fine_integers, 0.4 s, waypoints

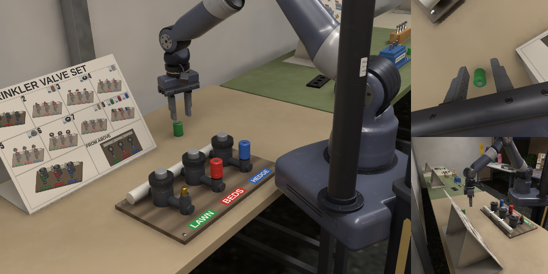R 523 260 97, 0 0 -100, -13 99 0, 37. Base. Camera -671 701 646, 82 -36 -44, -42 -91 -5
52270,25952,9725,1988,-31351,-31,3736,0,0,0

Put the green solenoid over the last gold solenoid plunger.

58236,25324,7430,7324,-30564,43,4449,14,1,-1
